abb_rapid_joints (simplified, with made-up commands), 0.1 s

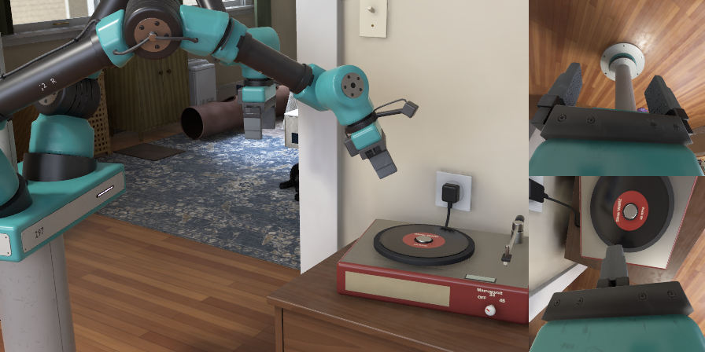R joints -21 65 65 -40 35 37, 855 19 223, 46 9 -89, 16 -99 -1, 0. L joints -15 30 119 -31 41 40, 544 171 260, 0 0 -100, 0 -100 0, 94. Camera 1052 -1432 653, -29 91 -29, 96 29 -3
T_ROB_R: MoveAbsJ [-20.6,64.6,65.3,-40.1,35.0,37.2], v10, fine, tool0;
T_ROB_R: g_MoveTo 0.0;
T_ROB_L: MoveAbsJ [-15.3,30.1,118.9,-30.6,40.6,40.4], v10, fine, tool0;
T_ROB_L: g_MoveTo 94.0;

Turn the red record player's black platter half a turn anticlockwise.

T_ROB_R: MoveAbsJ [-21.3,72.0,55.5,-41.7,33.7,37.3], v400, fine, tool0;
T_ROB_R: g_MoveTo 0.4;
T_ROB_L: MoveAbsJ [-15.2,30.1,118.9,-30.5,40.6,40.3], v10, fine, tool0;
